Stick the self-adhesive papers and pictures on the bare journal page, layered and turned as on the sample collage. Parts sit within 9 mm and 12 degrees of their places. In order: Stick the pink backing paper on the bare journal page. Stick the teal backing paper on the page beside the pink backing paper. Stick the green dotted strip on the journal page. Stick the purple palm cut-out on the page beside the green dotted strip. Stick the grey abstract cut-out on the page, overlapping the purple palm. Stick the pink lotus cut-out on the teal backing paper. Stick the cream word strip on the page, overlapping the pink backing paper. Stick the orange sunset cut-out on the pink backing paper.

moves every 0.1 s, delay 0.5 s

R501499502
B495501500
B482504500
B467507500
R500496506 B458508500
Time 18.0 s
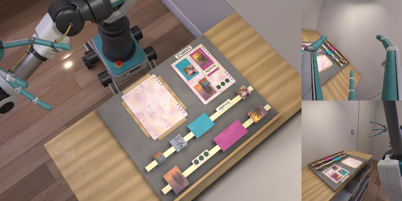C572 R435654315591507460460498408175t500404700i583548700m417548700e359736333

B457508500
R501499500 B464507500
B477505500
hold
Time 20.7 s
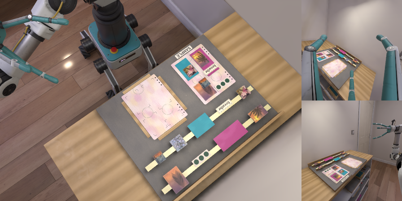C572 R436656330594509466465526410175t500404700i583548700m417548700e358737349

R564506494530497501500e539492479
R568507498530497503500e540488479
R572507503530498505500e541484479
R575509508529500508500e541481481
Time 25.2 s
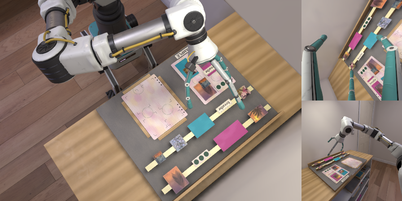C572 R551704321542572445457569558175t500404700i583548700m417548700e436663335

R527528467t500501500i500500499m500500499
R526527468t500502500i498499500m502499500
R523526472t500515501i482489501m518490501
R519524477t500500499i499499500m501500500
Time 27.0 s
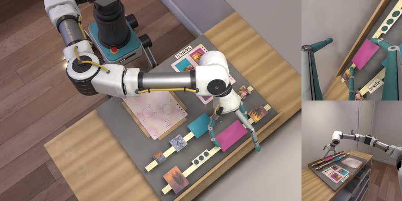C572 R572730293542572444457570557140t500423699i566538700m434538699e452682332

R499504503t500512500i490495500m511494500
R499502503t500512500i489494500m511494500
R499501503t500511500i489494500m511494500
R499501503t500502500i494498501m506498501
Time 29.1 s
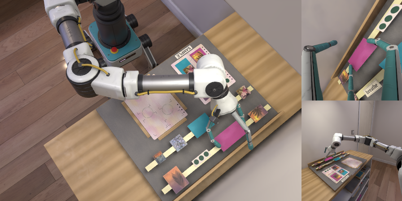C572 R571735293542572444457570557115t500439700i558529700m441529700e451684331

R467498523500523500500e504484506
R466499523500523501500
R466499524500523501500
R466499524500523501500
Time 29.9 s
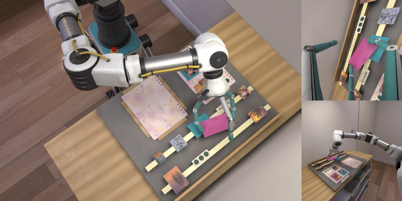C572 R555730302522571433478570568116t500439699i559531700m441531700e452675334

R466499522500523500500e508475516
R466499521500524501500e507474517
R466500521500524501500e508475518
R466500521501524500500
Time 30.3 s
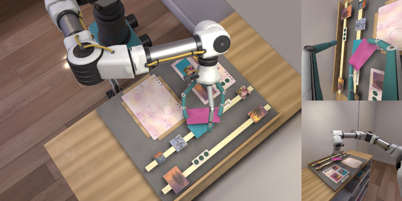C572 R542731310502572430498570571116t500439699i559531700m441531700e455672336

R466499522501523500500e504476518
R466501521501523500500e502473520
R466500520500524500500e502472522
R466499521500524500500e500481515
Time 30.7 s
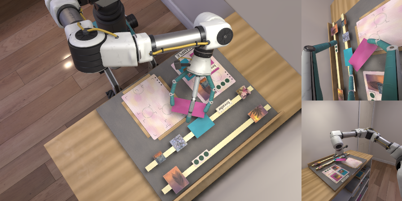C572 R529731318482571432519570569116t500439699i559531700m441531700e457664342

R466499519500524500500e496491505
R467503518501522500500e497500498
R471508516501520501500
R480513512500514501500
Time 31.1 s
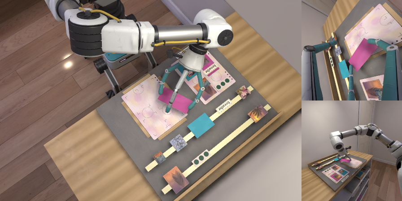C572 R515731326464572440537570561116t500439699i559531700m441531700e458654348

R489516508
R496513504500503500500
hold
hold
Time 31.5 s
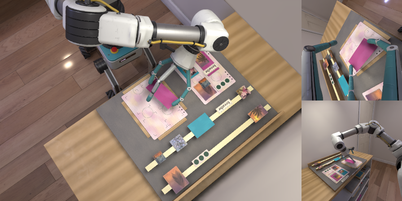C572 R502732333449572453553570548116t500439699i559531700m441531700e457649352

R500499501
hold
hold
hold
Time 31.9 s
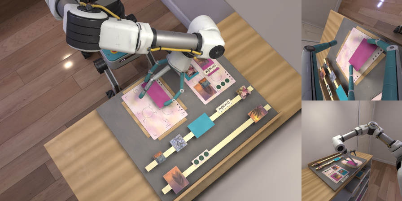C572 R498737336444571458557570543116t500439699i559531700m441531700e457651350

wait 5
R500503502
R500507502
R500509502
R500507501
R499503501500499500500t500497500i496501500m504501500
Rt500490500i502505500m498505500
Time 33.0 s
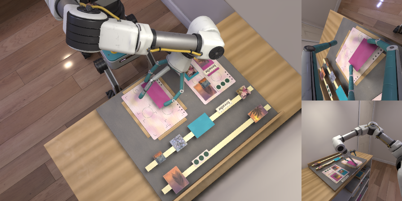C572 R498737336444572458557570543116t500439699i559531700m441531700e457652350

R499498500t500486500i506507500m494507500
R499498500i508507500m493507500
R499498500i508507500m493506500
Ri507506499m494506499
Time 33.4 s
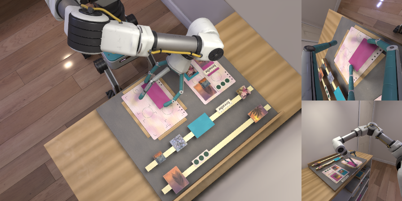C572 R498740336444572458557570543116t500439699i559531700m441531700e458653349

R499499500i506506499m495505499
Ri505506499m496505499
Ri504506499
hold
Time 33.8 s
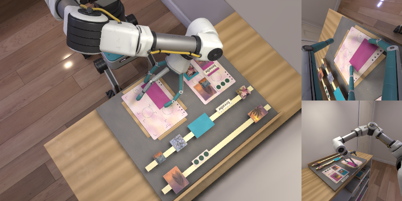C572 R497740336445572458557570543131t500425700i562534700m438535700e457653349

hold
R501496502
R502494502t500503500i499502500m501501500
R502494503t500508500i493496500m507496500
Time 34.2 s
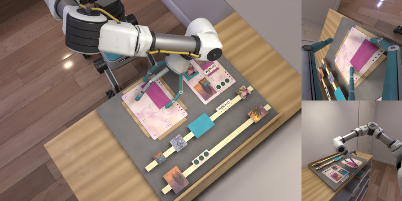C572 R497739335445572458557570543139t500424700i566537700m434538700e457652349

R502497503t500512500i490493500m510493500
Rt500505500i490493500m510493500
R502500502t500504500i496497500m504497500
R502500502i498499500m502499500
R502501502t500509500i492495501m508496501
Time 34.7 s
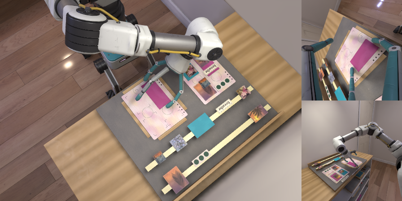C572 R497738335445572458557570543141t500426700i567540699m433540699e456652349

R501503502t500501500i498499500m502499500
R501505502
R501506502
R501507502
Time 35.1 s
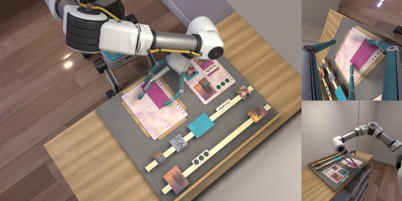C572 R498738336445572458557570543118t500435700i557533699m443533699e457652349

R500505502
Rm499502500
R499503500i501505500m499504500
Ri502506501
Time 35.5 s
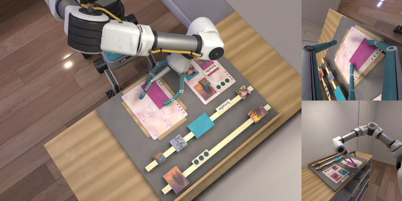C572 R498740336445572458557570543112t500437700i554531699m446531700e458653349

Ri502507501m499506501
Ri502508501m499507501
hold
R499501500t500503500i497504500m504503500
R499491500t500505500i496501500m505501500
R500478500t500505500m505500500e497485510
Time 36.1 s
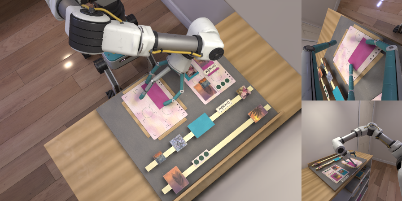C572 R499741337445572458557569543111t500437700i554528699m445528699e458653349

R504467498500496500500i495498500m504498500e496475518
R509463497500491500500t500506500i492495500m508495500e496476518
R515474493500485500500t500501500i500499500m501500500e496485511
R519487488501480501500i502501500m498501500e497494504
R521496486501477500500
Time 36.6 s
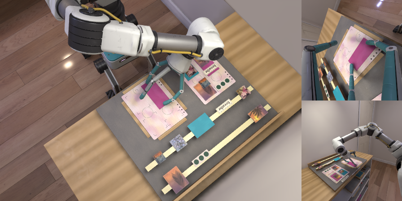C572 R498740336445572458557569544106t500441700i551530700m449530700e458653349

R522498486501476500500
R521499487500476500500e493505491
R522499486500477500500
R522500486501477500500
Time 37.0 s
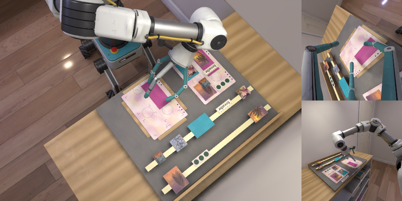C572 R502729333450572452552569550096t500445700i547527700m454527700e456645354

R522499485501477500500
R521499486501476500500
R521499485501476499500
R521500485501476499500
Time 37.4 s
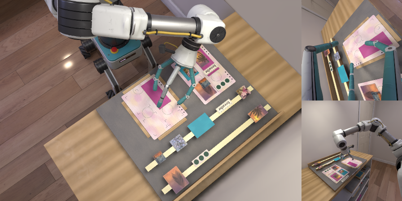C572 R511729327466573440534569564101t500443700i549528699m451528700e454644354

R521499484501477500500
R521499484501477500500
R521499484501477500500
R521499484501476499500e479510485
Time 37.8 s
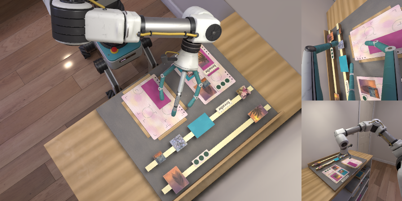C572 R520729321484574434515568572101t500443700i549528699m451528700e450645351

R521499484501476499500
R521499483501476500500
R521499483501477500500
R522499483501477500500
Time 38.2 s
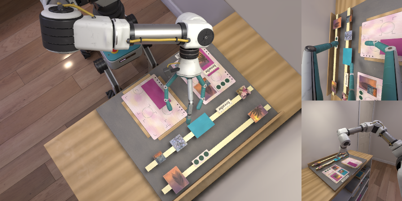C572 R528729314503575434494566574101t500443700i549528699m451528700e443647347

R520500484501478499500
R516501487500482499500
R511504492500488499500
R506505497500494500500
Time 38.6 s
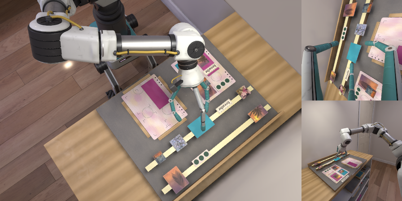C572 R537729308522576439472565571101t500443700i549528699m451528700e436651342

R503504500
R501502501
hold
hold
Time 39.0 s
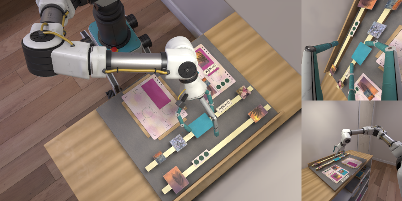C572 R544730303536576447456564562101t500443700i549528699m451528700e431657336

hold
hold
R500505502
R500510503
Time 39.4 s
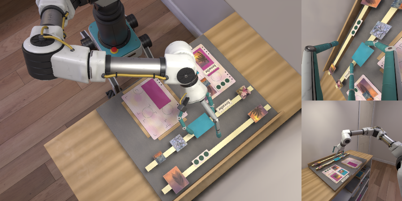C572 R545732302538577448454564561101t500443700i549528699m451528700e430659335

R500513502e503505498
R500511502t500503500i498499500m502499500
R500507502t500508500i493496500m507496500
R499503503t500512500i490494500m511495500
R499503502t500512500i489495500m511495500
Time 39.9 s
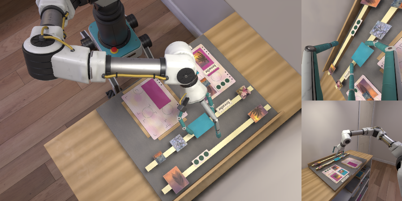C572 R545733302538577448454564561101t500443700i549528699m451528700e430659335

R499502502t500501500i498500500m502501500
Rt500501500i493498500m506499500
R499502502t500500499i492498499
hold
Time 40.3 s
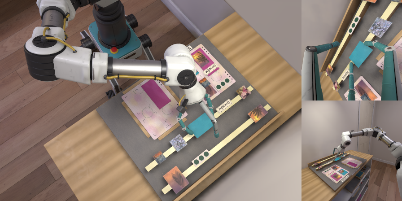C572 R545736303538577448454564561091t500449700i545525699m454525699e431660335

hold
R500501502
hold
hold
hold
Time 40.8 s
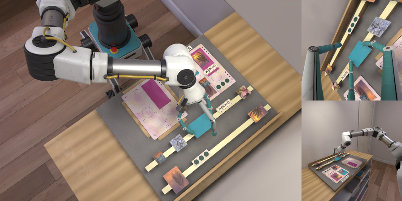C572 R545737303538577448454564561080t500456699i543521699m457520699e430660335

hold
R500499501
R500496501
R499488502
R497480503500502500500
R489481507500508500500m507499499
R481488511500516500500m507499499
R475496514499521500500
R472498515499523500500
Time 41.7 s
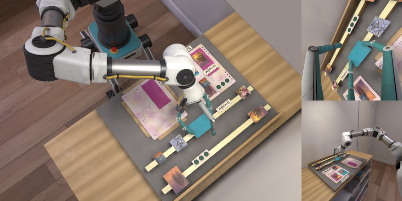C572 R545737303538577448454564561079t500457699i543520699m457520700e430660335

R471500515500523500500e509485511
R470500514500524500500
R471500514500524500500
R471500515500523501500
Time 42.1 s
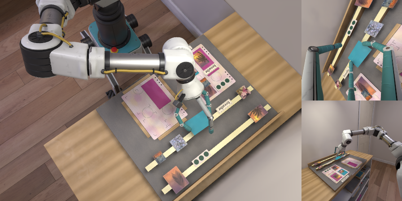C572 R541732305534577446459564565080t500457699i543521699m457522700e430657337

R472500513500523501500
R471499513500524501500
R471499514500524500500
R471500513500524500500
